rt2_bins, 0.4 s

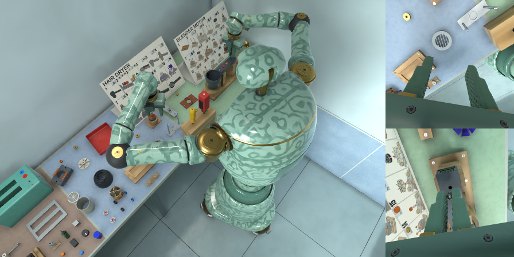R 496 -282 972, 0 0 -100, -98 -18 0, 8. L 400 280 1047, 0 0 -100, -66 -75 0, 46. Base. Camera -239 529 2029, 41 -29 -86, -63 -78 -4

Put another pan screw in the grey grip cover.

0 127 128 115 128 128 125 238 128 128 128 128 128 128 148 128 128 128
